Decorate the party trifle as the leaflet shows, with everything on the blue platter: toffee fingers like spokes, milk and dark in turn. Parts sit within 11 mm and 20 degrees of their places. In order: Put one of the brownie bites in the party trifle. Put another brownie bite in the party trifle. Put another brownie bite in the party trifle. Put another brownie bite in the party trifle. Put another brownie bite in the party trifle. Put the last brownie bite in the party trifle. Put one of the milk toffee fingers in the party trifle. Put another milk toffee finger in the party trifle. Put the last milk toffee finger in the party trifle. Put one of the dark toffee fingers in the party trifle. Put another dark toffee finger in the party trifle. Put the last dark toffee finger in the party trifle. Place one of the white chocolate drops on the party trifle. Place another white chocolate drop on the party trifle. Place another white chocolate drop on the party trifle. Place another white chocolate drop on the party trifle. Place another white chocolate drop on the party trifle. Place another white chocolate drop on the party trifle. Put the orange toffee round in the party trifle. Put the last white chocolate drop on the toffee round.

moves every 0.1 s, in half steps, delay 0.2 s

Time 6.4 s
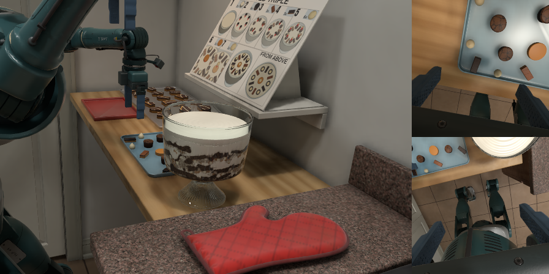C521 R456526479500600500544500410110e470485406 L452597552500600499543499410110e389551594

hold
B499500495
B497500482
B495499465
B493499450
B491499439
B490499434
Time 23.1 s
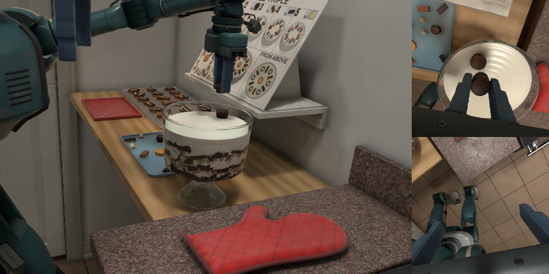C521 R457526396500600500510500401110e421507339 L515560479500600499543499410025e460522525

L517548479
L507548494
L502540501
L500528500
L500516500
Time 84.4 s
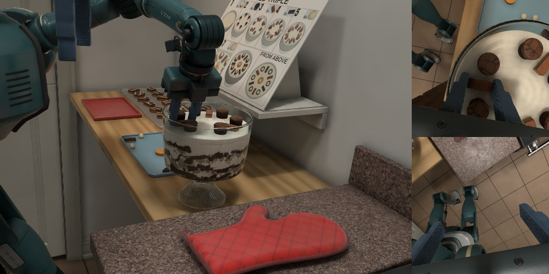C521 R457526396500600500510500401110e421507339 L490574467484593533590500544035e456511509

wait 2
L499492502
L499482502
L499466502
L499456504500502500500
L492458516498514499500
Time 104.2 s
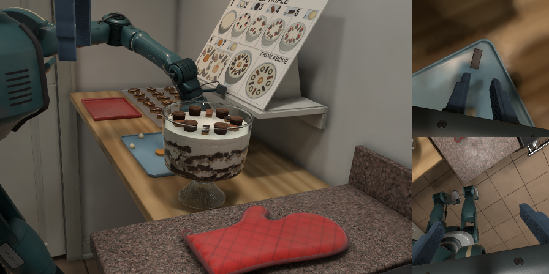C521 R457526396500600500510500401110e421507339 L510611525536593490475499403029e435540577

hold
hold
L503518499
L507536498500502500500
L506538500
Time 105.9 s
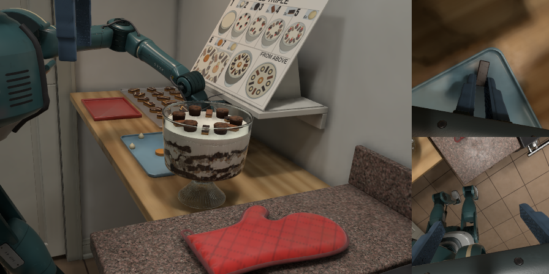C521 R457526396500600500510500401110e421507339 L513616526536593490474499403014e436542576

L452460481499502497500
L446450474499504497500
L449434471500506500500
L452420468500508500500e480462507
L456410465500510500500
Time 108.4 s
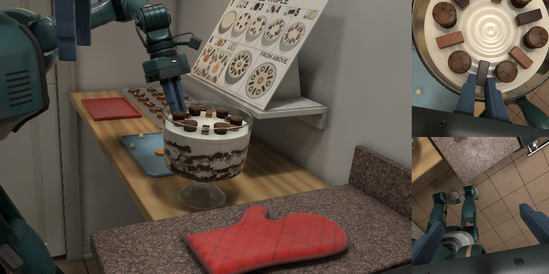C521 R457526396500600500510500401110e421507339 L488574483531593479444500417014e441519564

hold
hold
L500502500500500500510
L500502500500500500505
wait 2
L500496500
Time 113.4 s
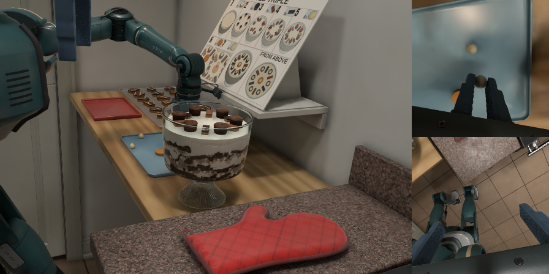C521 R457526396500600500510500400110e421507339 L493604526500600500506500400017e436532574

L512398458
L515400450
L516408442e523452453
L517416434
L522422423
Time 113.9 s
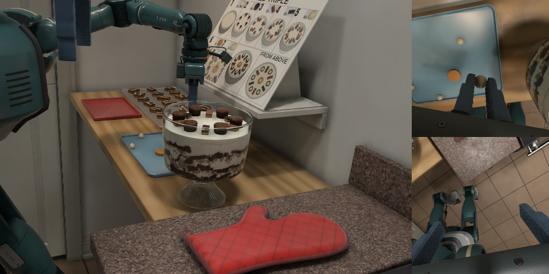C521 R457526396500600500510500401110e421507339 L496577515500600500506500400017e441520565

L524436413
L524450406
L526464401
L528474397e532484403
L526486396
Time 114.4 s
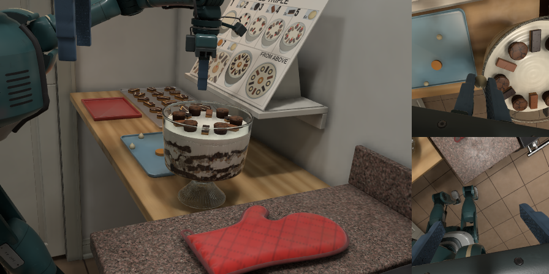C521 R457526396500600500510500401110e421507339 L502559493500600500506500400017e451513544

L526494396
L524506406
L521514418
L517526436
L514534454
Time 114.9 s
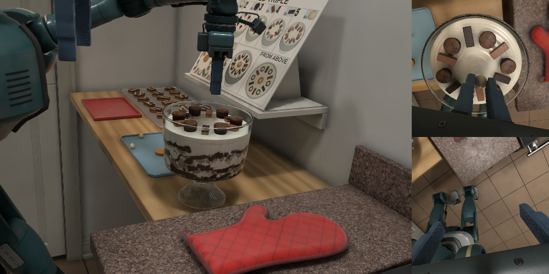C521 R457526396500600500510500401110e421507339 L509557466500600500506500400017e457514518

L509540478
L503542493
L500536500
L500528500
L500516500
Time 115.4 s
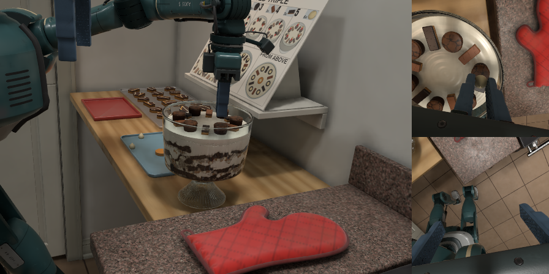C521 R457526396500600500510500401110e421507339 L511567458500600500506500400017e459519513

L500508500
hold
hold
hold
L500500500500500500507
hold
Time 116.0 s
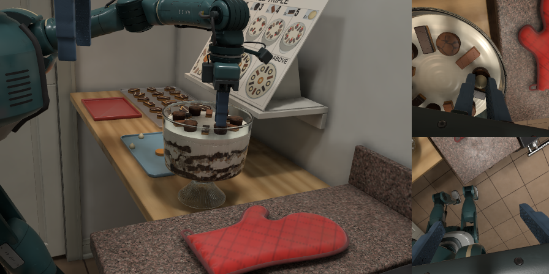C521 R457526396500600500510500401110e421507339 L511570458500600500506500400017e459520513

hold
hold
hold
L499494502
L499484502
L498470499
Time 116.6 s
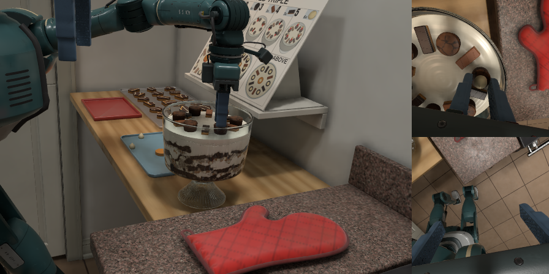C521 R457526396500600500510500401110e421507339 L511570458500600500506500400024e459520513

L497460501
L495456519
L492462542501498498510
L488468564e485470565
L484474580499498497500e483472581
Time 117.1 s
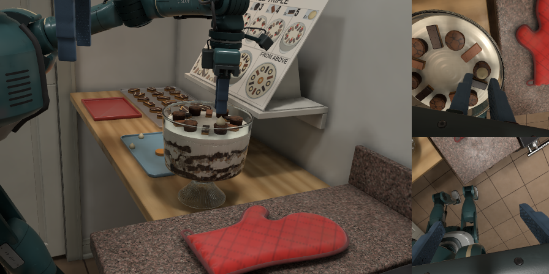C521 R457526396500600501510501401110e421507339 L510561461501600500506500400024e458515517

L479482591499498497500e475478596
L478490601501498498500
L476500605501496498500
L477510607501496496500
L477522607501496496500
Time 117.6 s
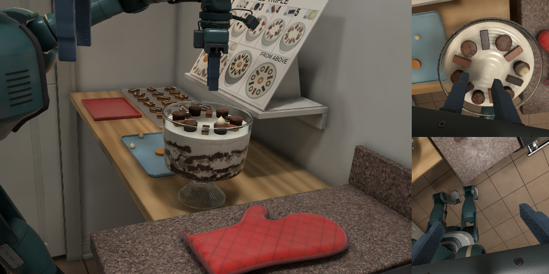C521 R457526396500600501510501401110e421507339 L505556484503600500508499400034e451510541

L479534603501496496500
L480550595e458524580
L484562584501496496500
L488576575501496496500
L490584565500496496500
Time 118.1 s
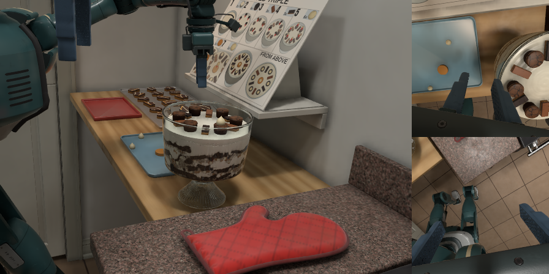C521 R457526396500600501510501401110e421507339 L500565511507600500511500401034e440516564

L493590555500496496500
L494594547501496496500
L498594538501496496500e487534523
L502596533501496496500e492532516
L507586526501496496500
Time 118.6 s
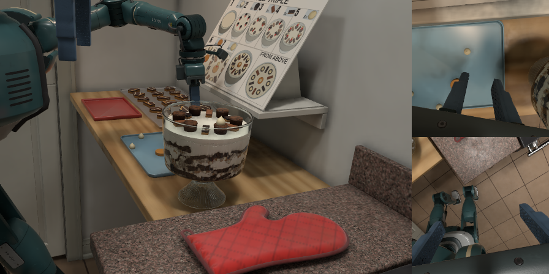C521 R457526396500600501510501401110e421507339 L497589526511599501515499401034e433527575

L508582523501496498500
L512568520501496498500
L513554516
L509530510
hold
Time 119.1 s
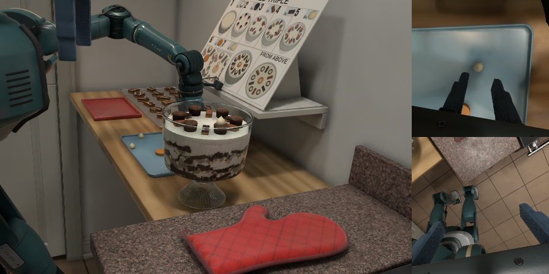C521 R457526396500600500510500401110e421507339 L499610533513599502519500402034e435536576

L500500500
hold
L500502500
L502518501
L502534501
L502536501
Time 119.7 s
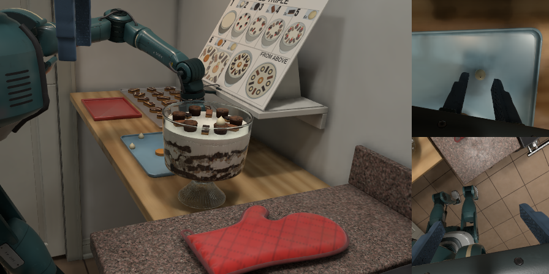C521 R457526396500600500510500401110e421507339 L500613534514599502519500402034e435537576

L503528499498500499481
L501516498
L500506500
L500502500
hold
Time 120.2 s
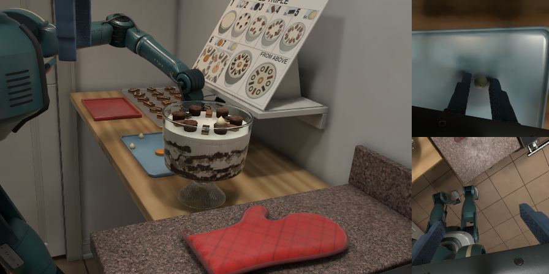C521 R457526396500600500510500401110e421507339 L501620533514599502519499402018e436540575

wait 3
L500494500
L497484501
L497468501
L496454499e492474503
L493440491
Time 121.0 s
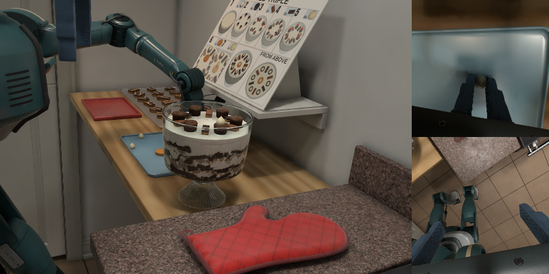C521 R457526396500600500510500401110e421507339 L500618534514599502518499402017e435539576

L490428481501500498500
L496418473
L502410468
L511402461
L516400459e519452467
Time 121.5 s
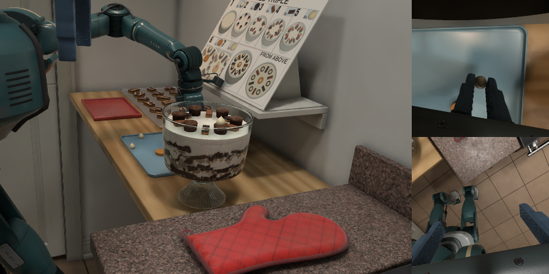C521 R457526396500600500510500401110e421507339 L499599529515599502518499402017e434530575

L521402452
L523406447
L528410440
L530418434
L531428426
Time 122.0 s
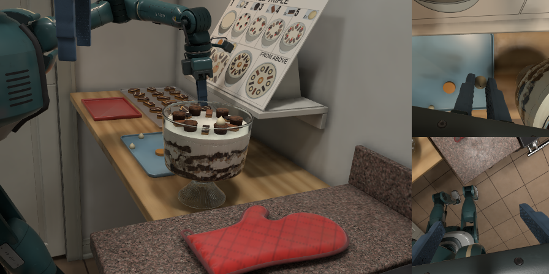C521 R457526396500600500510500401110e421507339 L504573517515599502518499402017e440518565

L533442421
L534456414
L532470412e536482409
L531484409500500500500e530488407
L529496415
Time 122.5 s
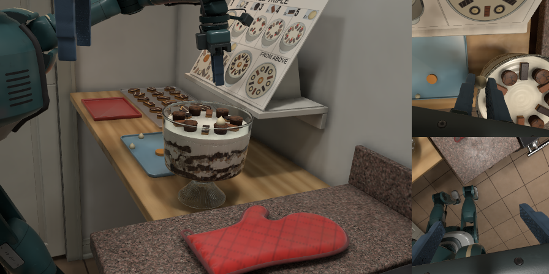C521 R457526396500600500510500401110e421507339 L513557496514599502519499402017e451512543

L525508424
L524518434
L518526449
L513534462
L505542481
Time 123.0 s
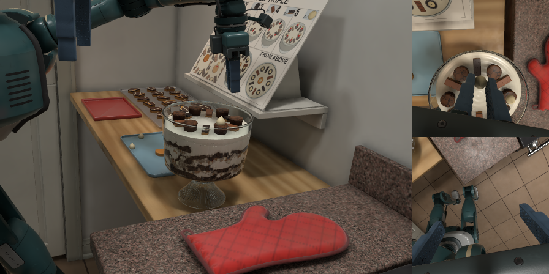C521 R457526396500600500510500401110e421507339 L520558475514599502518500402017e457514523

L502544494
L501536503
L500526500
L500518500
hold
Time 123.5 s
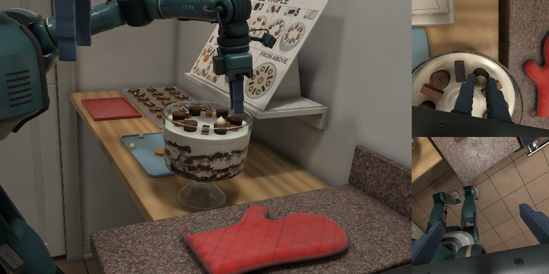C521 R457526396500600500510500401110e421507339 L521568472514599502518499402017e458518523

L500502500
hold
hold
L500500500500500500507
hold
hold
